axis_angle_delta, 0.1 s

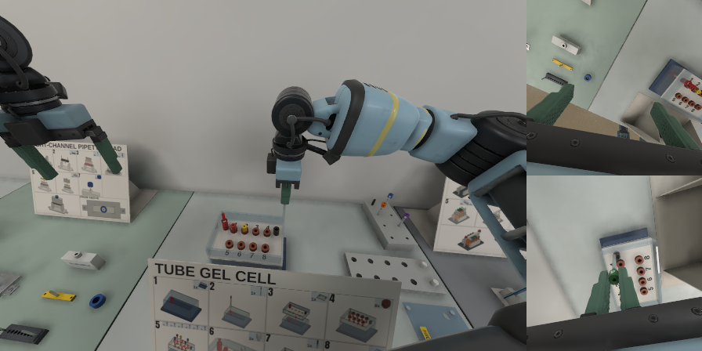R 461 -122 1101, 0 -1 -100, -96 28 -1, 14. L 505 298 1200, 0 0 -100, 0 -100 0, 110. Base. Camera 156 -15 1405, 79 -13 -60, -17 -99 0

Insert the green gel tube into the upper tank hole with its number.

right position: 0.4 4.0 -1.8; rotation: 0.75 -0.66 0.03 0.3; gripper: 0.0
left position: 0.0 0.0 0.0
base: 0.0 0.0 0.0
